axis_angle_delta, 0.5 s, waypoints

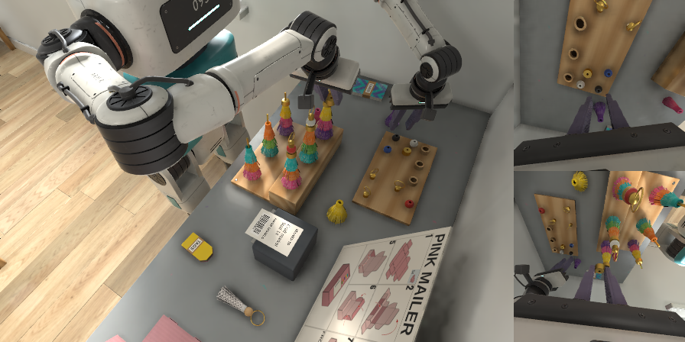R 406 88 254, -1 50 -87, -100 -3 0, 23. L 556 264 74, -13 22 -97, -87 -50 0, 33. Base. Camera 610 -468 773, -37 46 -81, 84 54 -8

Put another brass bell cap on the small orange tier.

right position: -14.2 -4.4 -3.8; rotation: 0.01 0.02 1.00 13.1; gripper: 2.1
left position: 0.0 0.0 0.1; rotation: -0.64 -0.57 0.52 0.1
base: 0.0 0.0 0.0
